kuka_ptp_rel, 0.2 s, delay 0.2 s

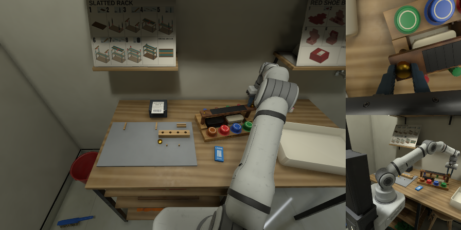R joints 27 57 51 0 72 153, 701 -328 150, 0 0 -100, 0 100 0, 27. Torso joints 498. Base. Head 0 44. Camera 6 150 733, 72 0 -69, 0 -100 0

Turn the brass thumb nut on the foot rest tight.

PTP_REL {A1 -0.01, A2 0.04, A3 -0.05, A4 -0.01, A5 0.02, A6 0.01}
GRIP(42.1)
